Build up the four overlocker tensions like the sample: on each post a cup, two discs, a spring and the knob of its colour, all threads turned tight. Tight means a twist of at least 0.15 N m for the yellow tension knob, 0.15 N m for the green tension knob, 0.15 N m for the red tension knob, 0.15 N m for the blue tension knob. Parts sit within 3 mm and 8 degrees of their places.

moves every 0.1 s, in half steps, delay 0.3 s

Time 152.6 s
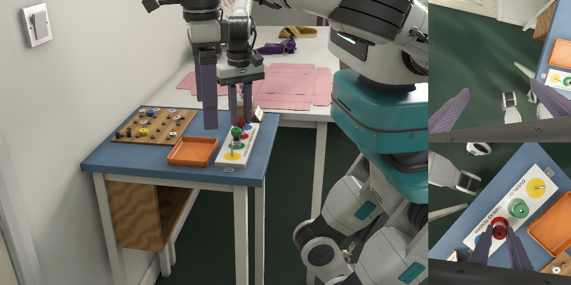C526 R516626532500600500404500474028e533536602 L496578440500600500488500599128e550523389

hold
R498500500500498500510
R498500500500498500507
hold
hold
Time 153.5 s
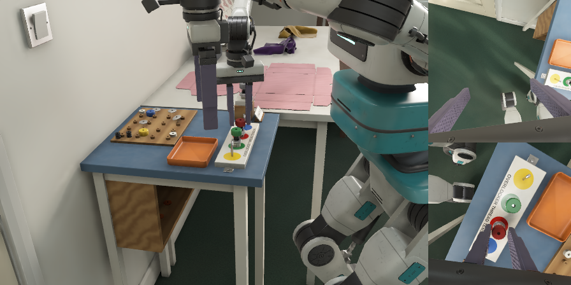C526 R516626532500600500400500491035e533535602 L496578440500600500488500599128e550523389

R500500502500398500500e502500502
R500500500500398500500
R500500498500398500500
R500500500500396500500e500502502
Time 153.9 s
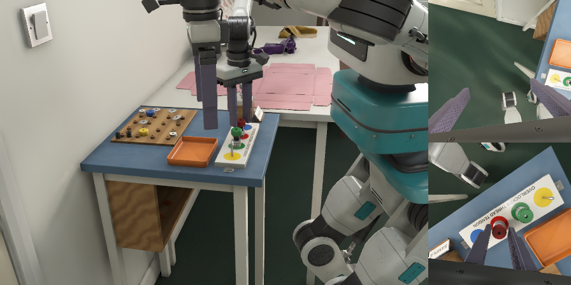C526 R516626532500600500424500436035e532536602 L496578440500600500488500599128e550523389

R500500500500396500500
R500500500500398500500
R500502500500398500500e500502500
R500500500500398500500
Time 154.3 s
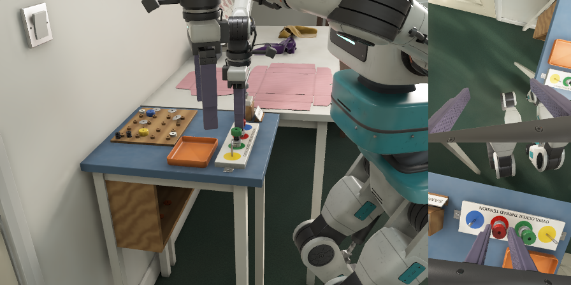C526 R516626532500600500492500400035e532536602 L496578440500600500488500599128e550523389

R500500500500398500500
R502500500500398498500
R500500500500398498500e500500500
R500500500500398500500
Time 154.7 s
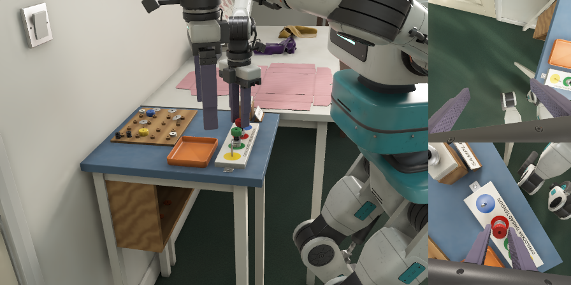C526 R516626532500600500565500424035e532537602 L496578440500600500488500599128e550523389

R500500500500404500500
R500500500500440500500
hold
hold
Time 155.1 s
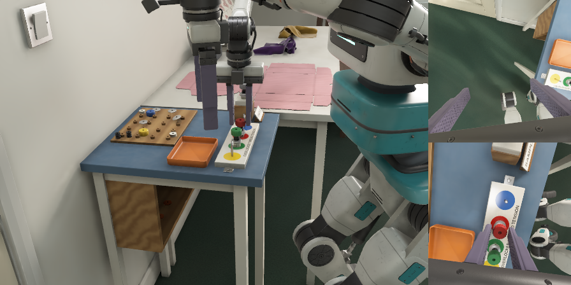C526 R516626532500600500600500491035e532538603 L496578440500600500488500599128e550523389

R500500500500500500486
hold
hold
hold
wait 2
